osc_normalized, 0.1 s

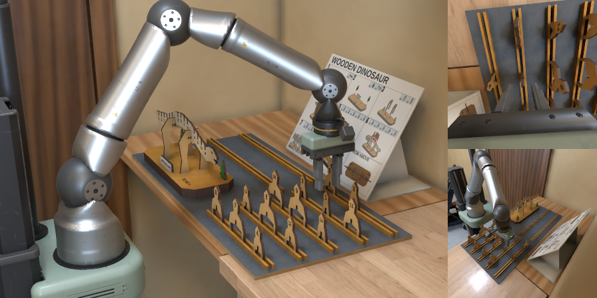R 555 -129 95, 0 0 -100, -100 0 0, 34. Base. Camera -283 -1441 750, 38 86 -34, 91 -42 -3

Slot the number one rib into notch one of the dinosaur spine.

[-0.004, 0.002, -0.041, 0.000, 0.000, 0.000, 0.39, 0.000, 0.000, 0.000]
